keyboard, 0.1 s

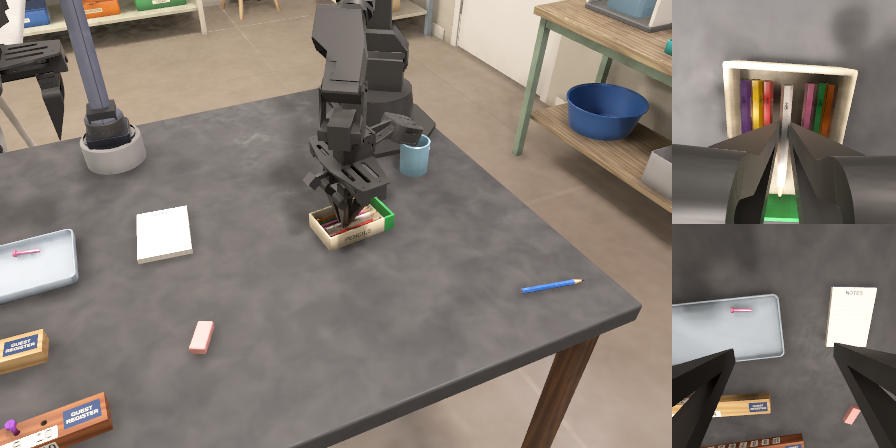R -381 328 577, 3 100 4, 94 -4 35, 66. L 4 492 615, 1 100 1, -48 -1 88, 6. Camera 513, -1 63 77, 100 2 0

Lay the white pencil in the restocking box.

L> d1 s1 x6
